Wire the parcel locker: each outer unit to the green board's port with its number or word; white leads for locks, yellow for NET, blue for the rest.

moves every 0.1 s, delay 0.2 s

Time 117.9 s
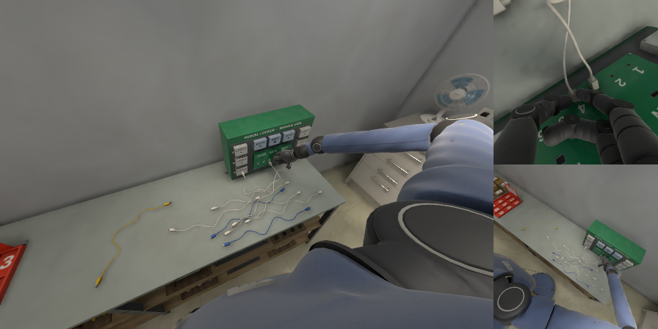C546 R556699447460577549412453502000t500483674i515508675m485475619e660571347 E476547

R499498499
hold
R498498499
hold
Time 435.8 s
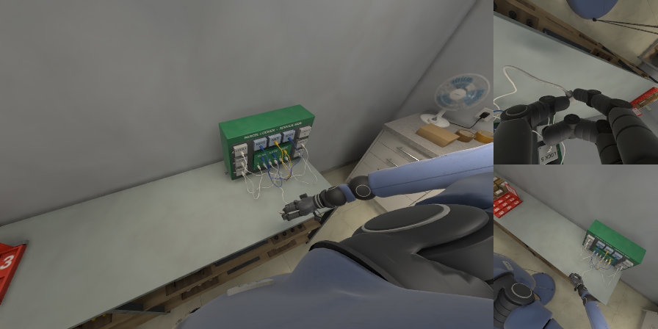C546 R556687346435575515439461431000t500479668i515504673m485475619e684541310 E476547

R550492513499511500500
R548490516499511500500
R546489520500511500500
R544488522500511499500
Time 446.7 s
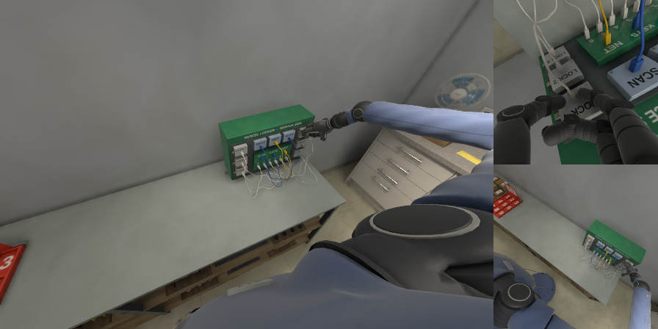C547 R602658466465575556409458499000t500472670i515512679m485475619e677557323 E476547

R512479471
R516476462
R518475456e513458467
R520476452e511456464
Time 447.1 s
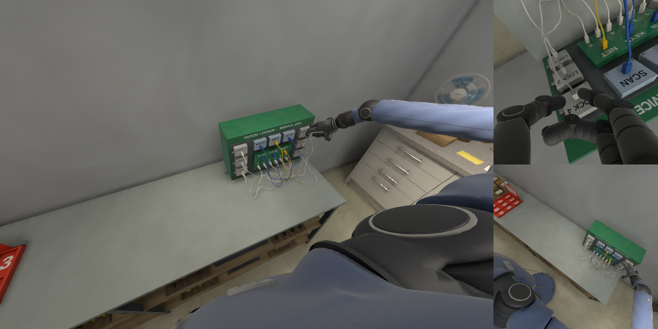C547 R606651456465575557409459499000t500472670i515512679m485475619e682543314 E476547

R520479451
R520483449
R520483449
R521484449
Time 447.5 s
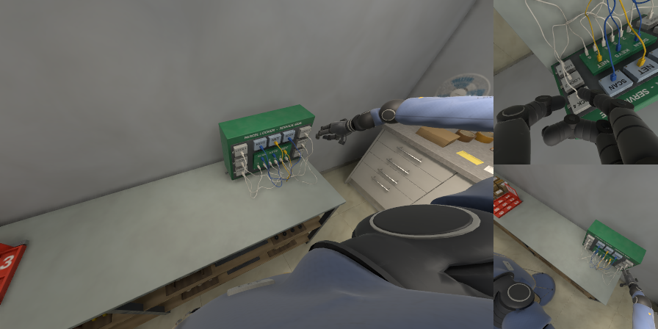C547 R615642437466575557409459499000t500472670i515512679m485475619e686523298 E476547

R520485450
R518487455
R515489461
R511492472
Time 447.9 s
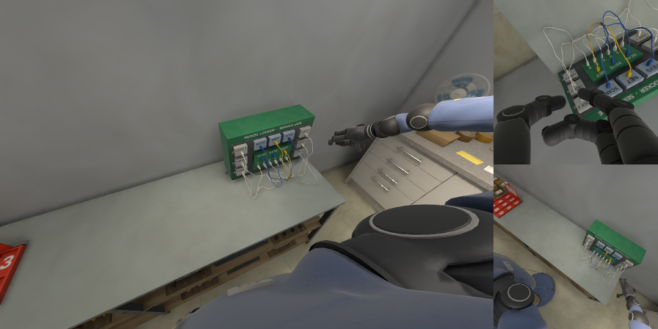C546 R624636416466575557409459499000t500472670i515512679m485475619e685505282 E476547

R507494482
R503497492
R500499497
R499499499
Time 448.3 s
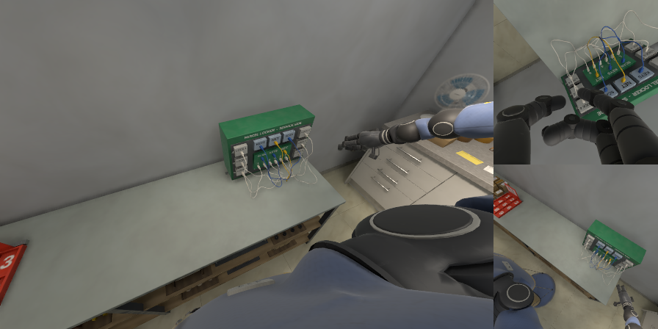C546 R628634406465575557409458499000t500472670i515512679m485475619e684499276 E476547

hold
hold
hold
hold
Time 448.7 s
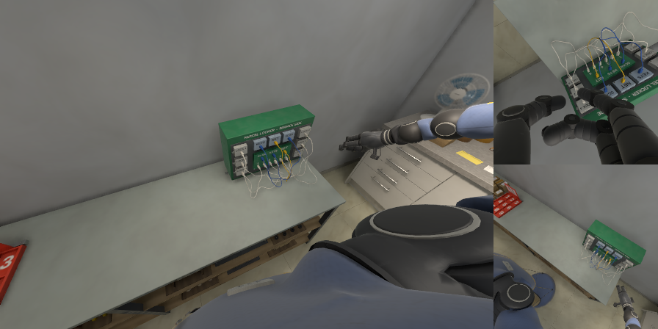C546 R628634406465575557409458499000t500472670i515512679m485475619e684499275 E476547

hold
hold
hold
hold
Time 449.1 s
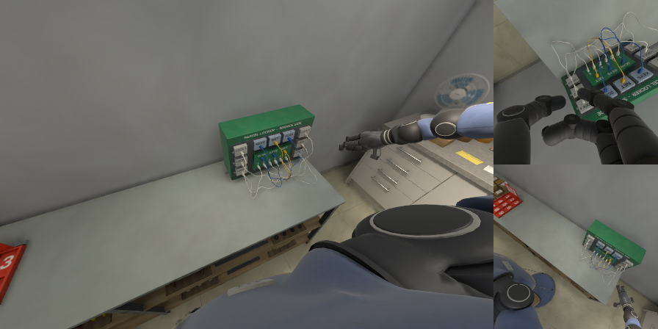C546 R628634406465575557409458499000t500472670i515512679m485475619e684499275 E476547

hold
hold
hold
hold
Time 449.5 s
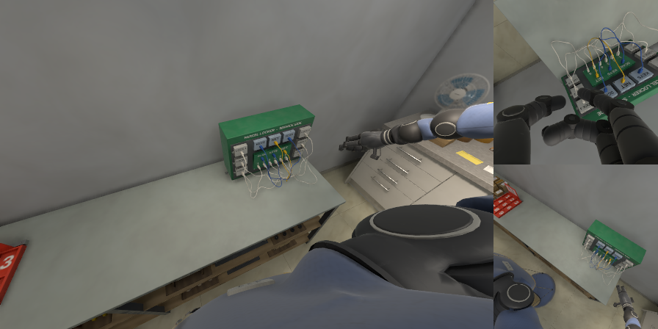C546 R628634406465575557409458499000t500472670i515512679m485475619e684499275 E476547

done
